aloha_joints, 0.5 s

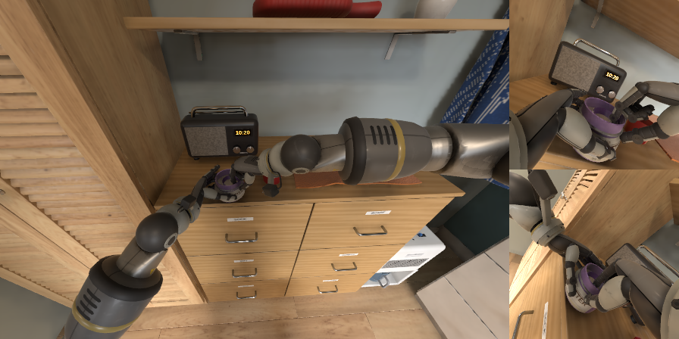R joints 112 42 -101 119 -124 34 -139, 578 17 48, 16 23 -96, 55 79 28, 1, tips 13 32 104, 13 54 105, 5 37 63, -8 34 56, -18 33 50. L joints 25 25 -21 127 -160 42 -101, 595 50 32, 38 -86 -34, -92 -34 -17, 81, tips 14 1 105, 19 -114 89, 2 -89 105, -12 -85 101, -23 -79 90. Torso joints 203. Camera 240 -5 363, 79 -5 -61, -6 -100 0
[0.440, 0.428, -0.360, 2.216, -2.800, 0.730, -1.757, 1.00, 0.014, 0.001, 0.105, 0.019, -0.114, 0.089, 0.002, -0.089, 0.105, -0.012, -0.085, 0.101, -0.023, -0.079, 0.090, 1.952, 0.729, -1.770, 2.074, -2.166, 0.599, -2.420, 0.01, 0.013, 0.032, 0.104, 0.013, 0.054, 0.105, 0.005, 0.037, 0.063, -0.008, 0.034, 0.056, -0.018, 0.033, 0.050, 0.203]

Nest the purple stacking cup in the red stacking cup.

[0.440, 0.429, -0.360, 2.216, -2.800, 0.729, -1.756, 0.93, 0.012, -0.025, 0.105, 0.020, -0.113, 0.090, 0.003, -0.071, 0.105, -0.010, -0.074, 0.103, -0.024, -0.081, 0.090, 1.969, 0.729, -1.765, 2.077, -2.139, 0.605, -2.428, 0.01, 0.014, 0.043, 0.100, 0.015, 0.042, 0.102, 0.005, 0.037, 0.060, -0.008, 0.034, 0.053, -0.018, 0.033, 0.048, 0.203]
